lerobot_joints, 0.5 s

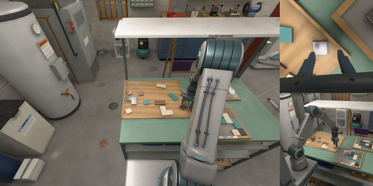R joints 12 36 -9 108 9 37 12, 526 -163 62, 1 -1 -100, -62 -78 0, 48. Torso joints 545. Base. Camera 4 151 717, 69 1 -72, 2 -100 0
{"j1.pos": 11.8, "j2.pos": 35.8, "j3.pos": -9.5, "j4.pos": 107.8, "j5.pos": 8.9, "j6.pos": 36.5, "j7.pos": 12.0, "grip.pos": 43, "t1.pos": 544.6, "forward.pos": 0.0, "left.pos": 0.0, "turn_left.pos": 0.0}

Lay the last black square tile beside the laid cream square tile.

{"j1.pos": 9.7, "j2.pos": 36.8, "j3.pos": -10.0, "j4.pos": 107.0, "j5.pos": 10.4, "j6.pos": 36.9, "j7.pos": 16.7, "grip.pos": 43, "t1.pos": 544.6, "forward.pos": 0.2, "left.pos": 0.0, "turn_left.pos": 0.0}
